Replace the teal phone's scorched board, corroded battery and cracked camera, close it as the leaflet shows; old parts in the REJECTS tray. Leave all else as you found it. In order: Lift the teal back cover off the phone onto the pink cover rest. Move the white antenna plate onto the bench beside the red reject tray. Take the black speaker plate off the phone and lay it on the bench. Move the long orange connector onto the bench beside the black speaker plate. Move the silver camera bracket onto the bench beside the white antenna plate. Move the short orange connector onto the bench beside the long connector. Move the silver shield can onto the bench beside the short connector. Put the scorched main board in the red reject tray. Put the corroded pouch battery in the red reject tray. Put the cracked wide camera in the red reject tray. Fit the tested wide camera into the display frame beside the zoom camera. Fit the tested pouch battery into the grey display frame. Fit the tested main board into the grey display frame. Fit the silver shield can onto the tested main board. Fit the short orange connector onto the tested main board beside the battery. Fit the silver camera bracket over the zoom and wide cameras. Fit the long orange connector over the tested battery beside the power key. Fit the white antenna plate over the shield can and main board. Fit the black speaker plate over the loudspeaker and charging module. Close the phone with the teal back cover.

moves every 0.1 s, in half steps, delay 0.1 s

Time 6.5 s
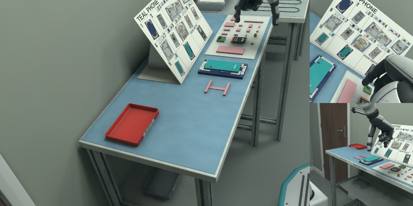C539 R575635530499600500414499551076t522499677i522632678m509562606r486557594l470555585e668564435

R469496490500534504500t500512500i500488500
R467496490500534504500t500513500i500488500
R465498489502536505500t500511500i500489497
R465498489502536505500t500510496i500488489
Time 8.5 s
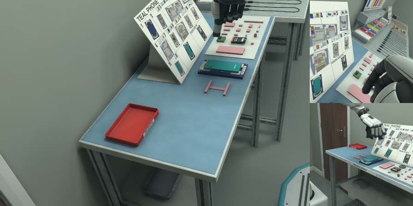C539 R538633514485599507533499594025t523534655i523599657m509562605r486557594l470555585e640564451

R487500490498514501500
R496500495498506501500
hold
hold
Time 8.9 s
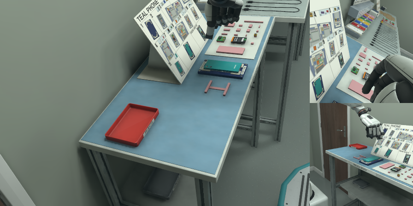C539 R535633512485599507542500591025t523534655i523599657m509562605r486557594l470555585e636565452

hold
R503498501
R503496501
R505496502
hold
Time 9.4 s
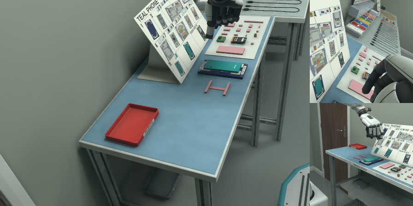C539 R535633512484599507542500591025t523534655i523599657m509562605r486557594l470555585e636565452

R503498501
hold
hold
R502502499
R502510499e500512500
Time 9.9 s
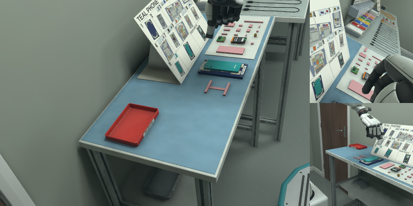C539 R535633512484599507542500591025t523534655i523599657m509562605r486557594l470555585e636565452

R503524501e500528500
R503538501e500540500
R503548501e500542500
R502550499e500542500
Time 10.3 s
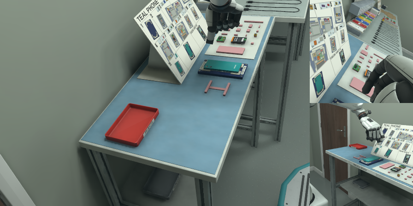C539 R535641512484599507542500591025t523534655i523599657m509562605r486557594l470555585e636573452

R502542499e500540500
R502538499e500540500
R503536501e500540500
R503540501e500540500
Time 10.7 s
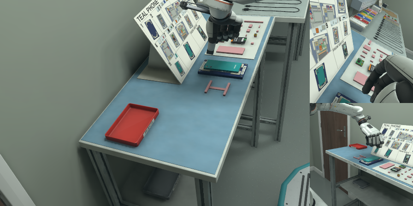C539 R535651512484599507542500591025t523534655i523599657m509562605r486557594l470555585e636582452

R503538501e500540500
R502536499e500540500
R502538499e500540500
R503540501e500542500
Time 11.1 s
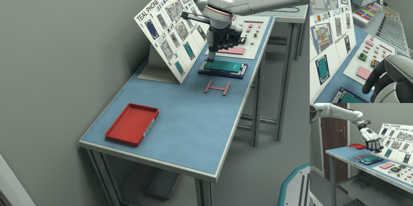C539 R535660512484599507542500591025t523534655i523599657m509562605r486557594l470555585e636591452

R503532501e500542500
R503516501e500532500
hold
hold
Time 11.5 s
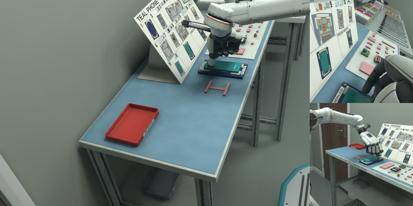C539 R535664512484599507542500591025t523534655i523599657m509562605r486557594l470555585e636597452

hold
hold
R502500499
R500504500
R495514504
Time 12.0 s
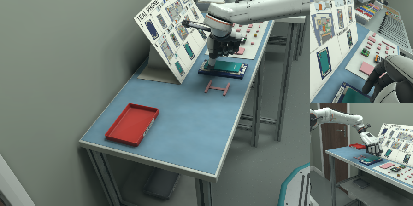C539 R535664512484599507542500591025t523534655i523599657m509562605r486557594l470555585e636597452

R494522507500502500500
R498524505
R503518501
hold
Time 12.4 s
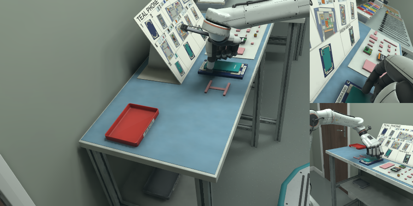C539 R534669514484598507542500591025t523534654i524599656m509562605r486557594l470555585e635597452

R502506499i500501500
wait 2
R504496500t499495505i499506505
R504488500t498492510i498507508
R503488501t501491509i498508509
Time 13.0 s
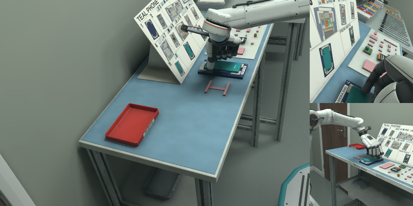C539 R534668513484599507543500591028t523532656i523601658m509562605r486557594l470555585e635597452

R502494499t498494506i498506506
Rt498500500i499500501
Rt498502498i500498498
R503502501i501497498
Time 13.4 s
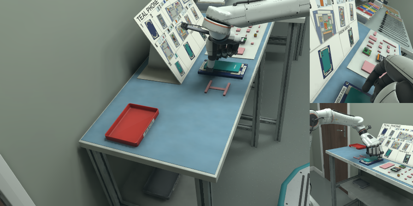C539 R534667513485599507543500591037t521526664i521608665m509562605r486557594l470555585e635597452

R503506501t501501499
R501508502
R500506500
R502504499
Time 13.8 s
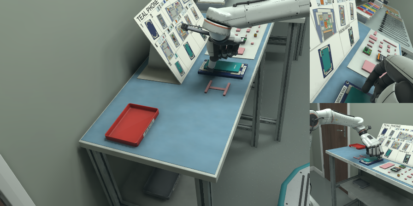C539 R534668514485599507542500591035t522528662i522606664m509562605r486557594l470555585e635597452

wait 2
Ri500499500
Rt501503496
Rt502505493
Rt501505493
Rt500503497
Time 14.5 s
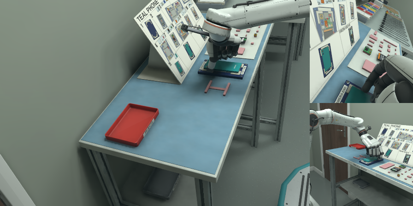C539 R534669514485599507543500591031t523531657i522606664m509562605r486557594l470555585e635597452

Rt498501504i500496499m500500499r500500498l500500499
Rt499503503i501492498m500500495r500500496l501500496
Rt500506502i502489498r500500496
Rt501504500i501494499m500500495r500500496l501501496
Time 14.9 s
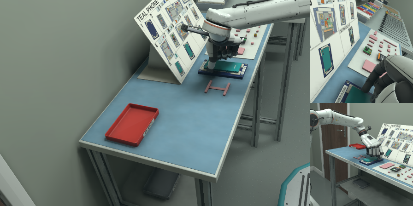C539 R534668514484599507543500591030t522532659i522604663m509562603r486557592l470555582e635597452

Rt500502500i500497500m500500496r500500496l501501496
Ri500498500m500500496r500501496
Rl500501498
hold
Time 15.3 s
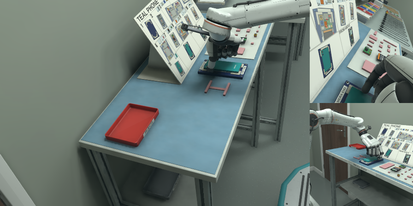C539 R534668514484598507542500591030t523532659i522603663m509562597r486557587l470557578e635597452

hold
R502500499t500503500m500500501r500501500l500500501
Rm500500502r500501501
R502498499l501499502
Rt501503498m500500502r499500501
Rr499500501
R503498501
Rt500502499r500500501
hold
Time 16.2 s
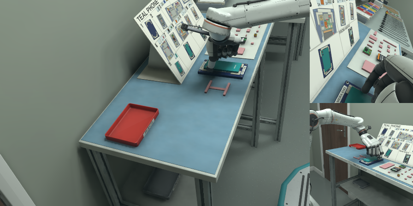C539 R534668513485599507543500591029t523532659i522603663m509562598r486558587l469556579e635597452

Rt500504499i500497499
Rm500500499r500500499
Rt501505499i500496499l500500499
R502498499t501506498m500500498r500501498l500501499
Rt501507498i501495499
Rt500505498i500496499l501501499
Rt500503499i500498499l501500500
Rm500500501r500500501
Rl500499501
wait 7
R503496501
hold
Rm500500501r500500501l501500501
Rt500504498i500497499l501500500
Rt500505498m500501500r500500499
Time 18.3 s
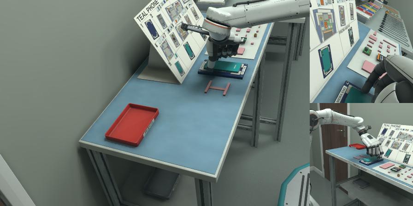C539 R534668513485599507543500590029t523532658i522603662m509562599r486558588l470556580e635597452

Rt500506498i500496499m500500499l500500499
Rt501507498i501495499m500500498l500501499
Rr500500498l500501498
Rt501508497i501494499m500500498
Rt501509497i501493499
Rt501510496i501493498m500501498r499501499l501500499
Ri501491498r499501498
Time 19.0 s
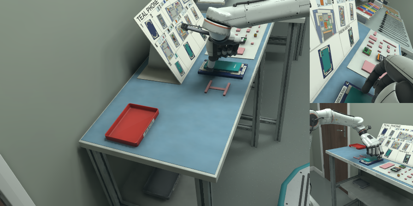C539 R534667513484599507543500590029t524533658i522603663m509562596r486558586l469557577e635597452

Rt500510497i501490497m500500498l501500499
Rt500511497l500501499
hold
Rt501513496i502488496m500501498r500501498l500501498
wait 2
R501496502t501515495i502486496m500500499r500501498l501500499
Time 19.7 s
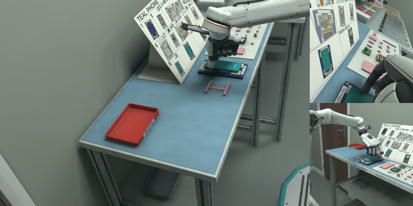C539 R534667513485599507543500590029t524533658i522603663m509563592r486560582l469559575e635597452

R501494502
R503488501t501516495i502485496m500500498l501500499
R502486499
R502490499t501517495i503484495m500501498r500501498l500501499
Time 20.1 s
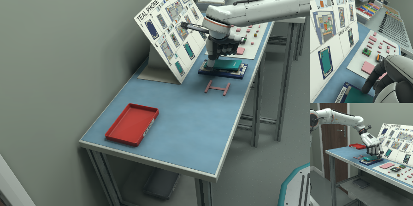C539 R534666513485599507542500591029t524533658i522604663m509563591r486560581l469559574e635597452

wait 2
R503498501
hold
Rt500513495i501486495m500500499l500500499
R502496499t500511496i501488496
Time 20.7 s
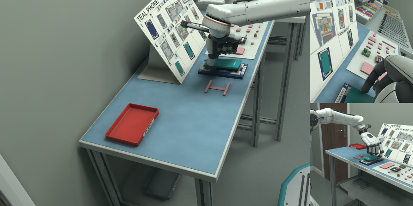C539 R534665514485599507542500591029t524534658i523604664m509564590r486561580l469560573e635597452

Rt500510497i501489497
R502494499t500509497i502490497l501500500
R498492496t500508497i501491497
R495486489
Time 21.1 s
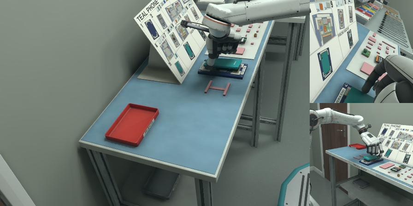C539 R534664513484599507543500590029t524534657i522604663m509564589r486561579l469560572e635597452

R490486472t500507498
R479490448i501492497
R467496425
R458500411i501492498
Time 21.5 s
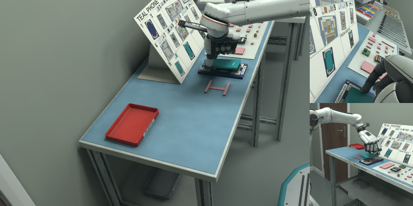C539 R530662505484598507543500590029t524533657i522604663m509564589r486561579l469560572e632598450

R459506413
R467518425
R478528451
R491530480
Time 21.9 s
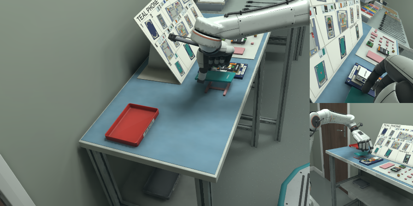C539 R522665488485598508543499590029t524533657i522604663m509564589r486561579l469560572e625600447

R501526497
R503514503
hold
R503500501
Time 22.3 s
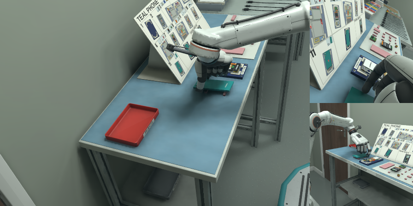C539 R521670486485599507543500590029t524533657i522604663m509564589r486561579l469560572e625601447

hold
Rt500506498
hold
Rt500503499i501496499
R503498501t500501500i500500501
R503496501t499500502i500501502
R503494501
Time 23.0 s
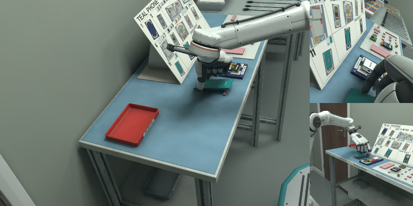C539 R522670486485599507542500591030t523533657i522604664m509564589r486561579l469560572e625601447

R503492501
R503490501t501499501
R503490501t500499501m500500501r500500501l500500501
Rt499497502i500500498m500499507r500499502l500499502
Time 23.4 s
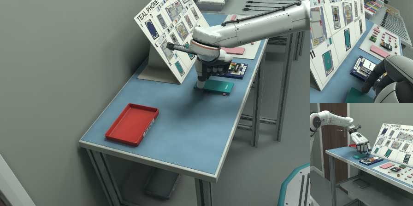C539 R522668486485599507542500591030t523533660i522605665m509564589r486561579l469560572e625600447

Rt499496502m500499508r500497509l501497507
Rt499496502m500500508r500498506l502495507
Rm500500508r500498509l501498507
R502492499t501504493i501495493m500499509r500499508l501499507
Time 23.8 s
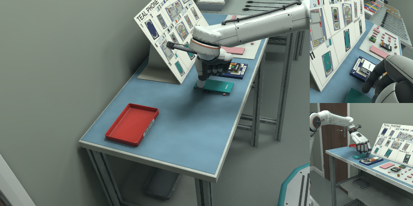C539 R522668486485599507542500591034t522529662i522605663m509563598r486558587l470555579e625600447

R502478499
R504470505500494500500i501496495
R508472512500484500500t499499501i500500501r499500500l500501500
R510484517500474500500t500503499i501497498m500500497r500500497l500501497
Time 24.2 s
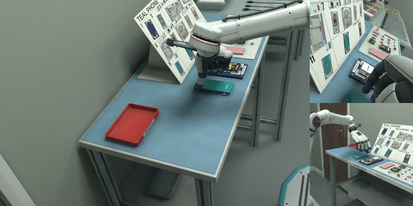C539 R522664487484599507539500592026t523533655i523600657m509562605r486557594l470555585e628600447

R509492520500468500500t500501499i500499499m500499500r500499500l501500500
R512496521500464500500t499499503i500498498m500500499r500500499l501500500
R513496525500464500500t500499500i499501501m500500502r500500502l500499502
R512496523500464500500l500500501
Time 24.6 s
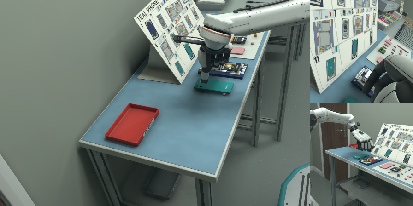C539 R523662491484599503515500599026t523533657i524598656m509562604r486557593l470556584e638596448

R511498524500464500500r500500501
R511498524500464500500
R512498523501464502500
R512498523501466502500
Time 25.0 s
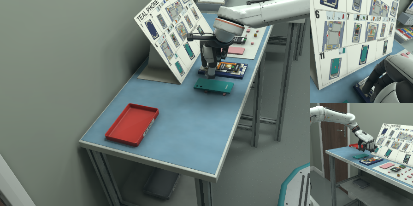C539 R525662496485599498488500599026t523534655i523599657m509562606r486557594l470555585e647595448

R511496524500466500500
R511498524500464500500
R511498524500464500500
R511498524498464501500
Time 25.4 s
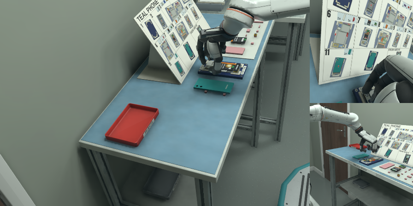C539 R527662501487599494461500592026t523534655i523599657m509562606r486557594l470555585e653594448

R510498522498466501500
R511500524500466500500
R511498524500464500500
R511498524500464500500
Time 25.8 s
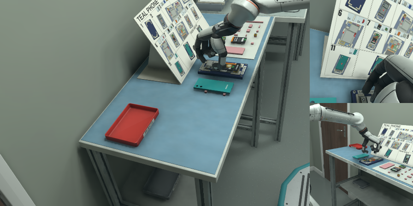C539 R529663505491599491438501578026t523534655i523599657m509562606r486557594l470555585e655594448

R511498524499464503500
R510498522498466501500
R511498524500466500500
R508498523500464500500
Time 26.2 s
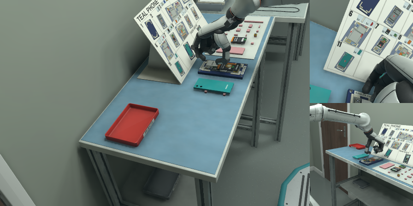C539 R531662510494599489419502558026t523534655i523599657m509562606r486557594l470555585e653594450

R508498523498466501500
R509502520498468501500
R508512518498470501500
R506520513500480500500
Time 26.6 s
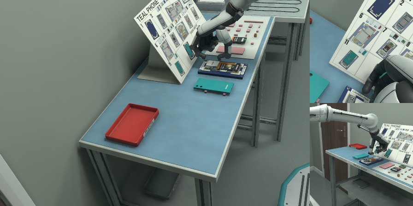C539 R533663515497599487406502535026t523534655i523599657m509562606r486557594l470555585e649595454

R504528505
R503522501
R502512499
R503502501500500500500
